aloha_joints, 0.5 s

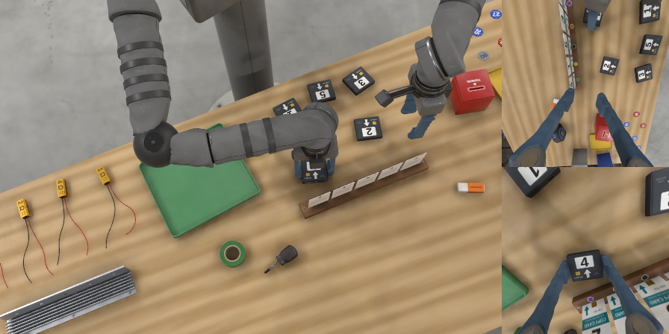R joints 67 29 -84 99 -145 107 -115, 496 -88 16, 0 0 -100, 49 87 0, 64. L joints 98 27 -97 85 -116 105 -90, 581 113 198, 0 0 -100, -91 42 0, 46. Camera 889 -385 1257, -36 12 -92, 53 84 -10
[1.713, 0.466, -1.698, 1.486, -2.017, 1.841, -1.574, 0.37, 1.170, 0.498, -1.463, 1.721, -2.524, 1.865, -2.010, 0.51]

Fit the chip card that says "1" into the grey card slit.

[1.641, 0.383, -1.692, 1.400, -2.049, 1.794, -1.442, 0.37, 1.266, 0.514, -1.478, 1.816, -2.499, 1.915, -2.056, 0.44]
